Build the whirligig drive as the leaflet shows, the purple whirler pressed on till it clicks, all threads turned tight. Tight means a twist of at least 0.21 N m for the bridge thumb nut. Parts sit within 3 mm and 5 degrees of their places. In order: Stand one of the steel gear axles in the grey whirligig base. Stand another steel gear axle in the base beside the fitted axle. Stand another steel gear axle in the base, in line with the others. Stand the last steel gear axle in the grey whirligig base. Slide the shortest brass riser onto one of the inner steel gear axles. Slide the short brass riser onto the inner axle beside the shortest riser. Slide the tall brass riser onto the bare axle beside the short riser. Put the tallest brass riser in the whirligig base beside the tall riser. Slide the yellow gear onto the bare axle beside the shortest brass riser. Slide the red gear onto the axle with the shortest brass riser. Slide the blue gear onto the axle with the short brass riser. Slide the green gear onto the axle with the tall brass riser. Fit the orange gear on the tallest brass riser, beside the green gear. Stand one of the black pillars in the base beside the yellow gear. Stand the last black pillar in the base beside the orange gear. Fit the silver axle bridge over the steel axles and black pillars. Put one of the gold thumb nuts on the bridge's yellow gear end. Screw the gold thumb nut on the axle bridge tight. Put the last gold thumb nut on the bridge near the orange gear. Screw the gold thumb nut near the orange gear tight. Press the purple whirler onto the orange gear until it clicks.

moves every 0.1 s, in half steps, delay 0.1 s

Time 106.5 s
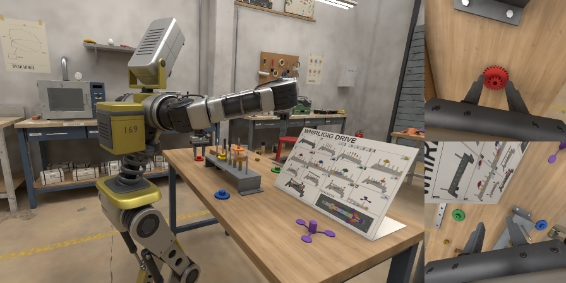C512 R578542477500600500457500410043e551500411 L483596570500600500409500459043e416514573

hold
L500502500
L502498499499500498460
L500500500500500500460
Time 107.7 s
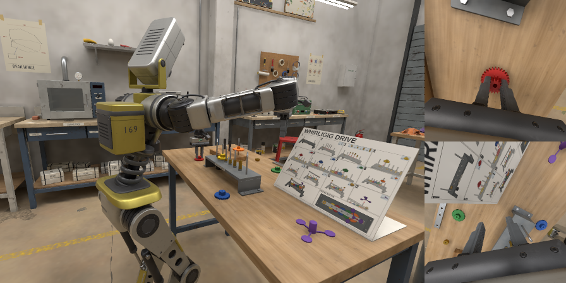C512 R578543477500600500457500410043e551500411 L483597570500600500409500459020e416515573

L500406500
L504386494
L511380483
L526388461
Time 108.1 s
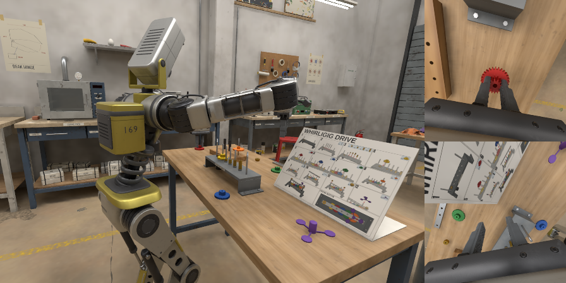C512 R578542477500600500457500410043e551500411 L484577570501600500409500459020e413506573

L542404438e540452481
L556426418e561454474
L564444407e573462467
L567454402e578470463
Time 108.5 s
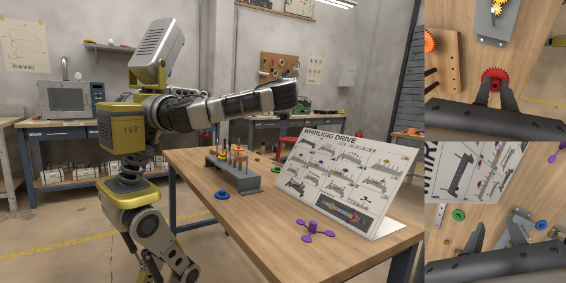C512 R578543477500600500457500410043e551500411 L492555557500600500409500459020e421495569

L568456401e580474456
L568458401e581474447
L567468402e577480442
L557504418
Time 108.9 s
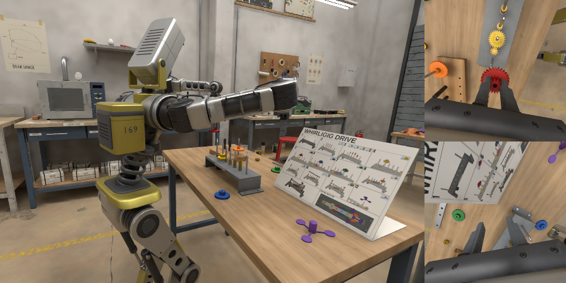C512 R578542477501600500457500410043e551500411 L507545535500600500409500459020e439489559

L542542438
L523554468
L509542488
L501522497
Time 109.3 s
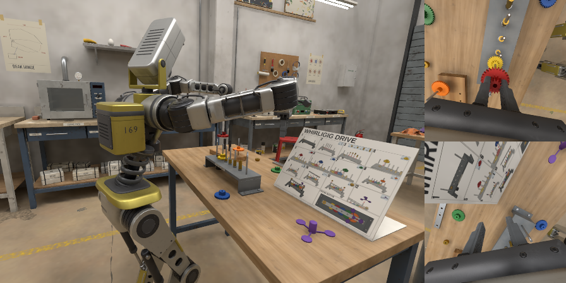C512 R578543477500600500457500410043e551500411 L516551521500600500409500459020e451491551

hold
hold
hold
L504502488
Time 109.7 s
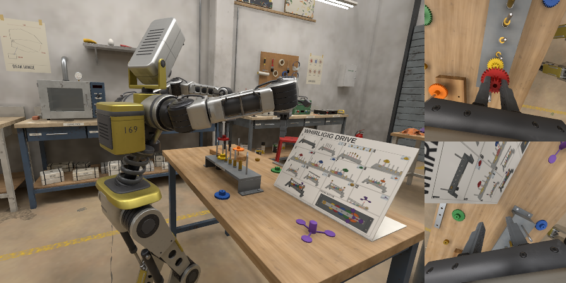C512 R578542477500600500457500410043e551500411 L517554521500600500409500459020e451492551

L512504474500502500500
L517506464
L517508460500502500500
L513514470499502498500
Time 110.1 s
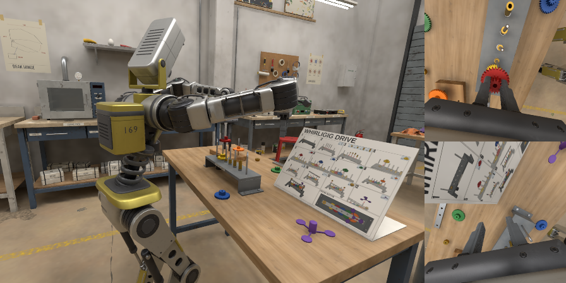C512 R578543477500600500457500410043e551500411 L519555515500600500408500460020e454493548

L508520482
L504520492
L501518497
L498516501
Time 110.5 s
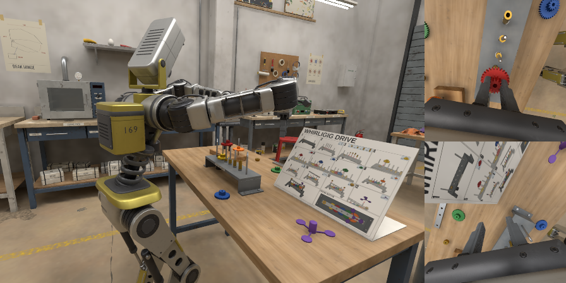C512 R578542477500600500457500410043e551500411 L521559511501600499408501461020e457495546

L498516501
L498518501
hold
hold
L498506501
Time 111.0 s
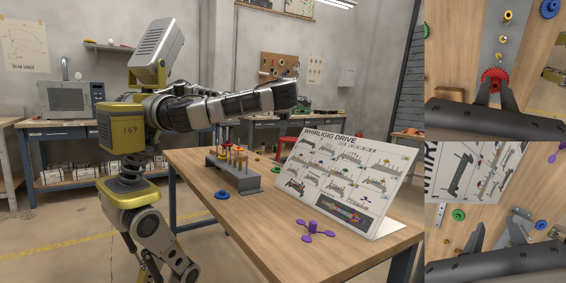C512 R578542477501600500457500410043e551500411 L521559511501600499408501460020e457495546

L499494503
L498478505
R500498500500498500500 L495466510
L488474526
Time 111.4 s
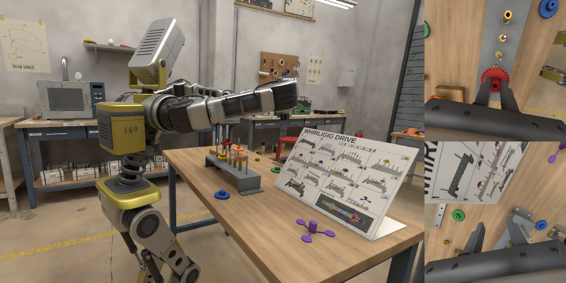C512 R578543477500600500457500410043e551500411 L521557512501600499408500461020e457494546

L481488541501498502500
L483496542501496502500e475490520
L487500530
L492500513
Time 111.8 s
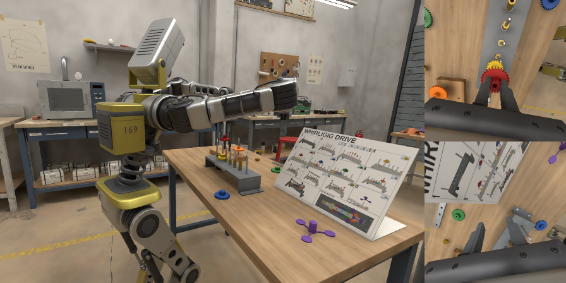C512 R578542477500600500458500409043e551500411 L517554520500600500409500459020e452492550

L498500505
hold
hold
L505502483
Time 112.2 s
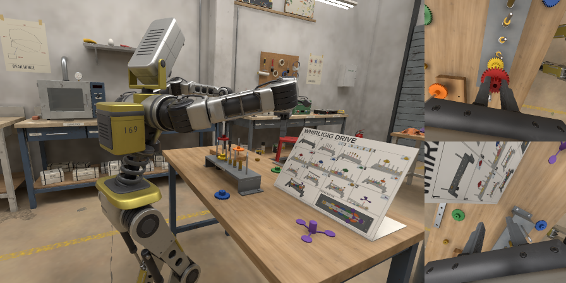C512 R578542477500600500458500409043e551500411 L517554521500600500409500459020e451492551

L511506466497504499500
L516508456497506499500
L516508456499506498500
L510512469
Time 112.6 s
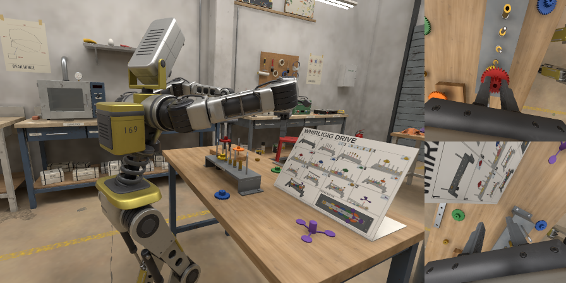C512 R578542477500600500458500409043e551500411 L519555514500600499408500462020e454493548

L505516483
L502518493
L502520499
L500520500
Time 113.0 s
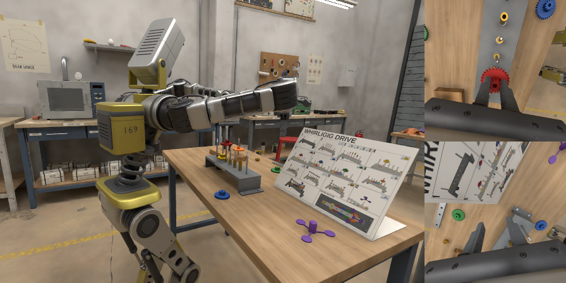C512 R578542477500600500458500409043e551500411 L520558510501600499407501462020e457494546

L500518500
hold
L500502500
hold
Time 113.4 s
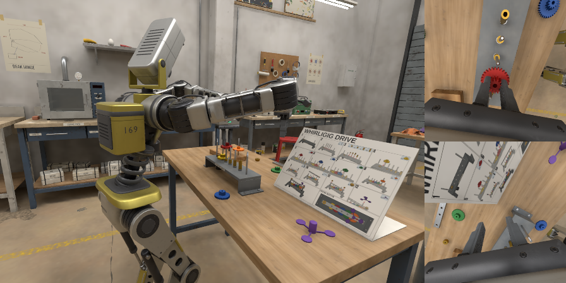C512 R578542477500600500458500409043e551500411 L520562510501600499407501462020e458496546

hold
L501518502
L501538504
L501554504
L501560504
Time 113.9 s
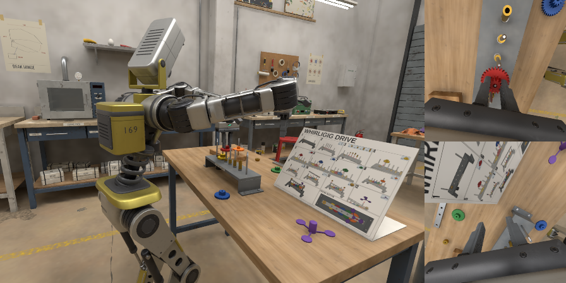C512 R578542477500600500458500409043e551500411 L520567511501600499407501462020e458498546

L501550504
L501534502
L502516499
hold
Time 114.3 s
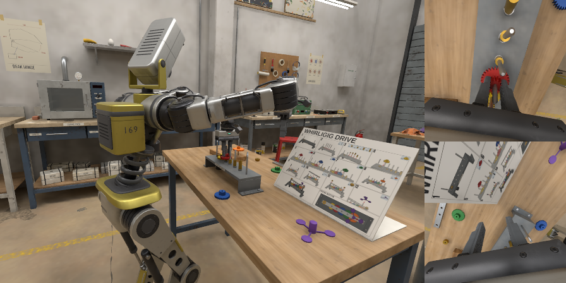C512 R578542477500600500458500409043e551500411 L521576511501600499407500462020e459503547

hold
hold
L500500500500500500513
hold
hold
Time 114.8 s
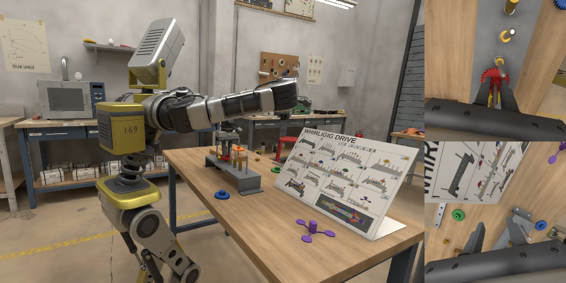C512 R578542477500600500458500409043e551500411 L521577511501600499407501462026e460504547

hold
L498492501
L498476501
L500452500
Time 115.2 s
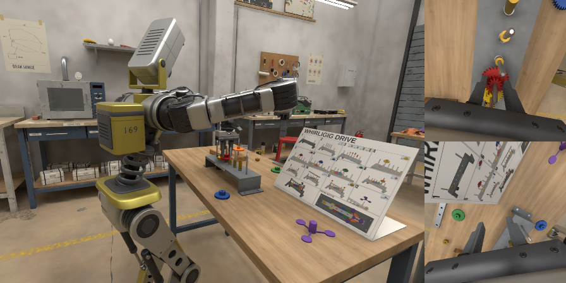C512 R578543477500600500458500409043e551500411 L521575511501600499407501462033e459503547

L500428500
L488416496500496500500
L469416490501488502500e474444503
L451442482501468502505
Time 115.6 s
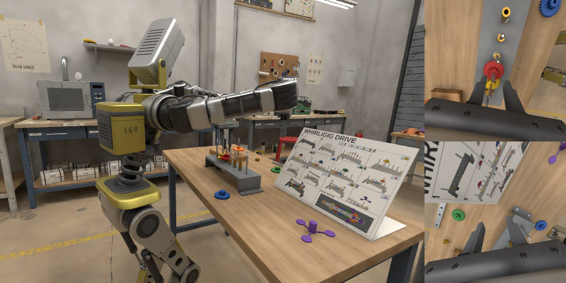C512 R578543477500600500458500409043e551500411 L519560511501600499408501460033e457496547

L436486476501444502500
L424524472499430503504
L416548469501426502500
L424556472500436500500
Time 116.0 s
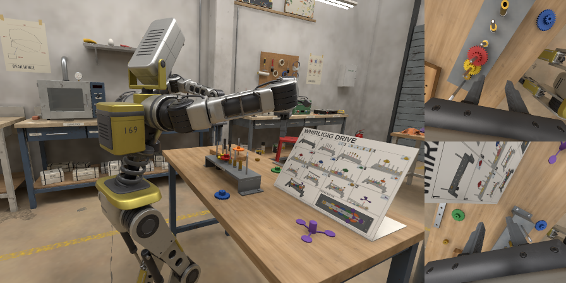C512 R578543477500600500458500409043e551500411 L504558505500600499433500426042e450488550

L444558480500454500500
L468552488498474501500
R500500500 L485544493e511508496
L495528498501498502500e511504494
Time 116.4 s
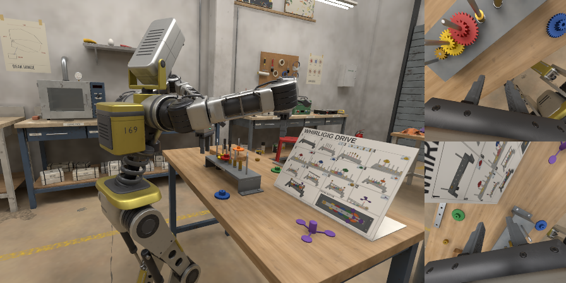C512 R578542477500600500458500409043e551500411 L493570501501600499457500410042e448488551

hold
L500502500
hold
hold
B500500497
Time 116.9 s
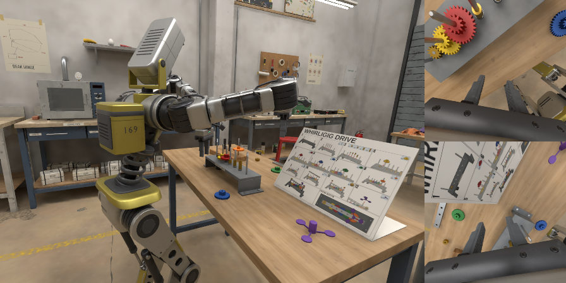C512 R578542477500600500458500409043e551500411 L493573501500600500458500409042e449488551

B500500489
B500500477
R501500497 L501500497 B500500464
B500500453
